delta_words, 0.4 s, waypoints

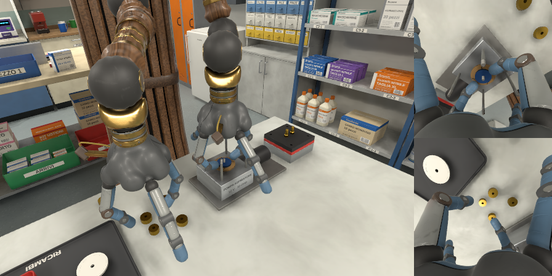R -146 405 375, 0 100 0, 81 0 58, 64, tips 0 -42 179, 140 0 162, 0 41 178, -139 0 163. L 24 399 523, 0 100 0, -81 0 -58, 41, tips 0 30 163, 146 0 157, 0 -30 163, -143 0 160. Camera 472, -3 52 85, 100 5 0

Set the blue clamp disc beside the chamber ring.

R up 6 near 1 tipaway 0 open 4t500499500i506500495m500502500r493500494 L right 0 tipaway 0 close 1t500500500i500500500m500500499r496500496
